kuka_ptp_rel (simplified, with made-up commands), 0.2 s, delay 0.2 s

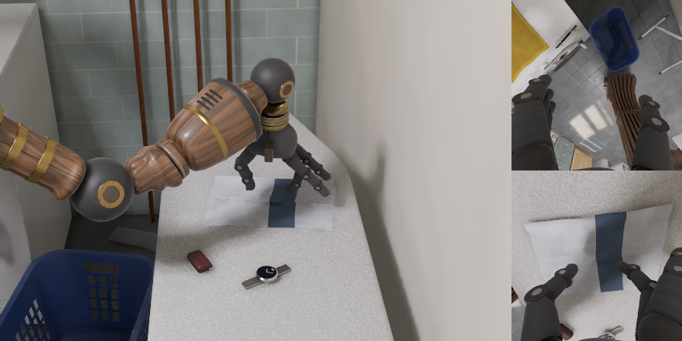R joints 38 27 70 28 -106 47, 638 -440 924, 9 9 -99, 59 -81 -2, 57, tips 0 -38 145, 23 103 129, 0 36 147, -23 103 129. L joints -10 141 121 -47 57 -68, 435 370 1169, 0 0 -100, 0 -100 0, 126, tips 0 76 145, 23 -74 147, 0 -74 147, -23 -74 147. Torso joints 788. Camera -296 -1265 1755, 62 57 -54, 67 -74 -1

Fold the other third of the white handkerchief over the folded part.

R: PTP_REL {A1 -2.33, A2 0.80, A3 3.59, A4 -0.62, A5 0.38, A6 18.24}
R: GRIP(30.8)
R: SET_thumb({thumb_x 0.0, thumb_y 0.3, thumb_z 0.1})
R: SET_middle({middle_x 0.0, middle_y -1.3, middle_z 0.1})
L: PTP_REL {A1 0.51, A2 -0.23, A3 0.45, A4 -0.32, A5 0.17, A6 0.40}
